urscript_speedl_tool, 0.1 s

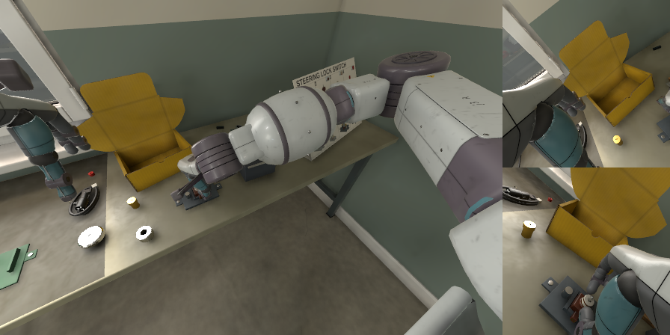R -168 454 359, -4 100 9, -66 -9 74, 13, tips 24 35 133, 26 82 135, 9 54 90. L -347 243 248, 0 100 0, 46 0 -89, 119, tips 22 14 152, 30 -130 154, 6 -129 154. Base. Camera 483, 0 71 70, 100 0 0

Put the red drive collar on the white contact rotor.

speedl(in_tool([0.000, 0.000, 0.000, 0.00, 0.00, 0.00]), a=5) # right
rq_move(228) # right
set_thumb([0.000, 0.000, 0.000]) # right
set_index([0.000, 0.000, 0.000]) # right
set_middle([0.000, 0.000, 0.000]) # right
speedl(in_tool([0.000, 0.000, 0.000, 0.00, 0.00, 0.00]), a=5) # left
rq_move(55) # left
set_thumb([0.000, 0.000, 0.000]) # left
set_index([-0.028, 0.000, -0.005]) # left
set_middle([0.010, 0.263, -0.214]) # left
set_base([0.000, 0.000, 0.00])
